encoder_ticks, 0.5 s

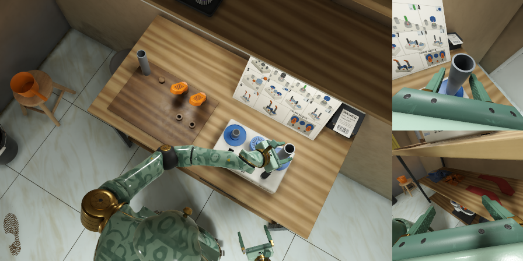R joints -25 20 4 84 132 -53 72, 287 -258 702, 68 63 -37, 70 -71 5, 110. L joints 64 -6 -69 73 34 -59 -125, 587 -188 1005, 66 -54 -52, -63 -78 1, 57. Torso joints 355. Base. Camera 144 -47 2266, 26 15 -95, 51 -86 0
1761,2281,2088,2999,3548,1446,2862,110,2772,1981,1266,2875,2432,1377,628,57,355,0,0,2048

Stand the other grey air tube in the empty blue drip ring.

1761,2281,2088,2999,3548,1446,2861,110,2715,2150,1308,3151,2462,1209,717,57,355,0,0,2048
